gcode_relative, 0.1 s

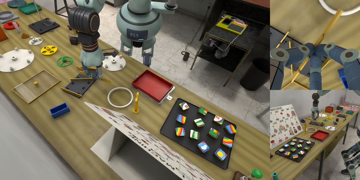R 556 -136 98, 0 1 -100, 96 -26 0, 0, tips 0 -8 146, 6 5 144, -6 5 144. Base. Camera 1027 61 609, -63 -3 -78, -10 99 4

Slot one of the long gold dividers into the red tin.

G91 G1 X-6.0 Y25.5 Z0.1 A0.2 B0.0 C-1.4 S2.2
